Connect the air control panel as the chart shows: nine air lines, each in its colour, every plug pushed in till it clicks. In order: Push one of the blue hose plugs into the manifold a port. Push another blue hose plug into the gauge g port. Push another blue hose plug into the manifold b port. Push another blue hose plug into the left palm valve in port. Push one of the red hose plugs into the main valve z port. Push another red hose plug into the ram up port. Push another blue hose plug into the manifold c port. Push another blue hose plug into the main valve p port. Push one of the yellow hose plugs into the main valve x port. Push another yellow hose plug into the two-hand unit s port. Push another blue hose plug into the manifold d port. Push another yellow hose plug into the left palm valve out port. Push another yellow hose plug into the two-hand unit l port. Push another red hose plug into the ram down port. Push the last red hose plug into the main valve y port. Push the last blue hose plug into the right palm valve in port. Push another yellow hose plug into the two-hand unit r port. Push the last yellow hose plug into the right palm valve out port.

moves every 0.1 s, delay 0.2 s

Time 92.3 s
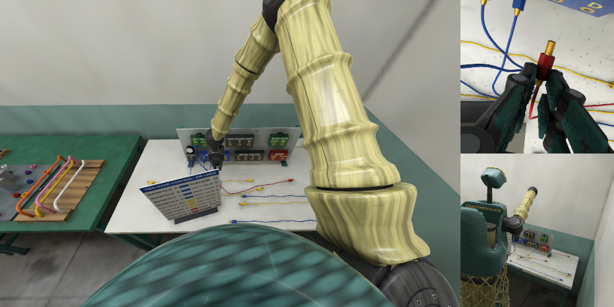C549 R488677379499600507600501502014e536509361 E484549

R552493502
R552493502e538490495
R551493501e537490493
R550493502e540492492
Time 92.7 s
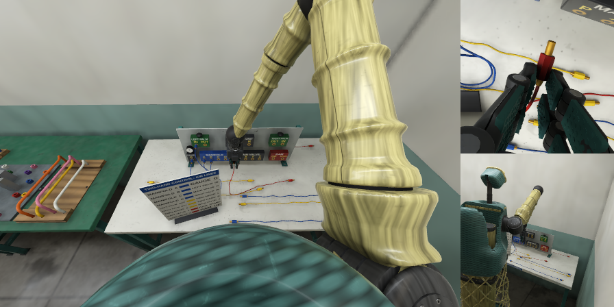C549 R511673380499600507600501502014e553504359 E484549

R551494502e544494491
R551496502
R548504502
R543515501e520508502
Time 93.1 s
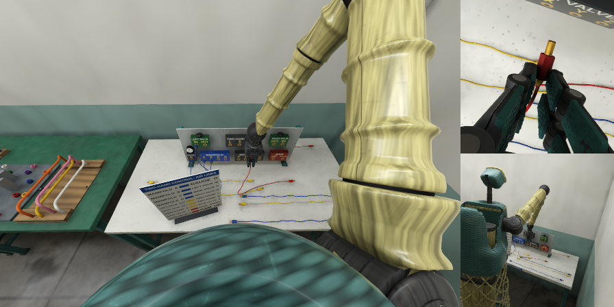C549 R534671381499600507600501502014e573501355 E484549

R531529501
R518538501
R507536501
R502530500
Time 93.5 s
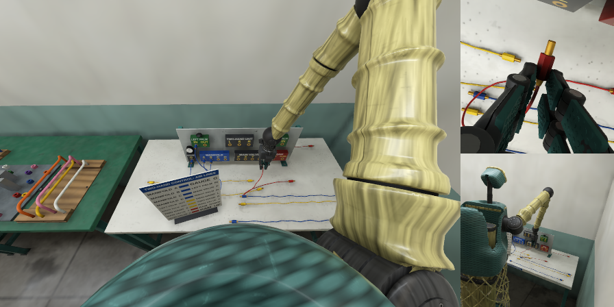C549 R548683382499600506600501502014e575509359 E484549

R501521500
R501513500
R499506500
hold
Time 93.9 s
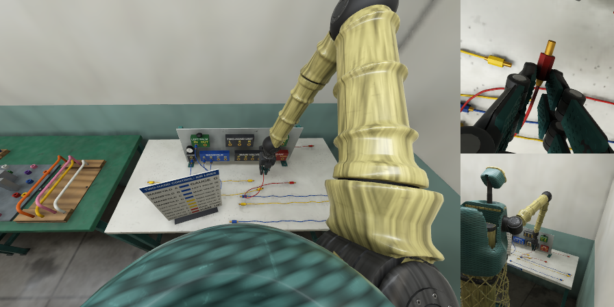C549 R549693382500600506600500502014e574518365 E484549

R498499500
hold
hold
R501500500
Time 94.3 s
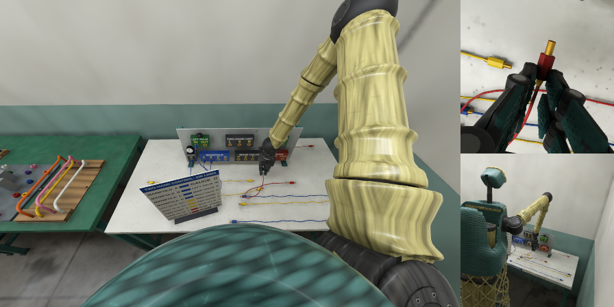C549 R549693382500600507600500502014e575519365 E484549

R499499504e495499500
R497497512498500499500e493499501
R495496517497500499500
R495498517
